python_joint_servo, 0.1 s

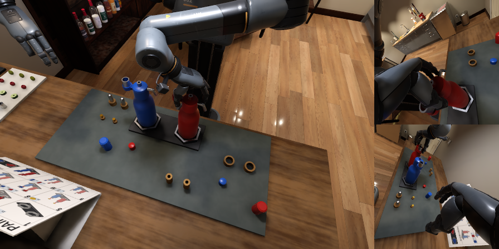R joints 93 102 -83 89 137 -76 -54, 531 -430 308, 0 0 -100, 51 86 0, 68, tips 17 4 123, 27 89 125, 6 89 124, -13 40 67. L joints 108 36 -91 89 122 -115 -165, 511 59 234, 0 -1 -100, 55 -83 0, 69, tips 17 -4 124, 27 -89 125, 6 -90 125, -13 -41 66. Torso joints 719. Base. Camera 910 147 704, -54 -13 -83, -28 96 4
right.servo_j([1.626, 1.787, -1.451, 1.558, 2.392, -1.318, -0.947])
right.gripper.move(0.068)
right.move_thumb(0.017, 0.004, 0.123)
right.move_index(0.027, 0.089, 0.125)
right.move_middle(0.006, 0.089, 0.124)
right.move_ring(-0.013, 0.040, 0.067)
left.servo_j([1.885, 0.626, -1.582, 1.548, 2.130, -2.004, -2.875])
left.gripper.move(0.069)
left.move_thumb(0.017, -0.004, 0.124)
left.move_index(0.027, -0.089, 0.125)
left.move_middle(0.006, -0.090, 0.125)
left.move_ring(-0.013, -0.041, 0.066)
torso.move(0.719)
base.move(0.000, 0.000, 0.000)

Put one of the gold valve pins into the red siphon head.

right.servo_j([1.624, 1.788, -1.452, 1.559, 2.392, -1.316, -0.948])
right.move_thumb(0.017, 0.005, 0.123)
left.servo_j([1.931, 0.627, -1.607, 1.535, 2.166, -2.004, -2.895])
left.move_thumb(0.017, -0.003, 0.124)
left.move_middle(0.006, -0.089, 0.125)
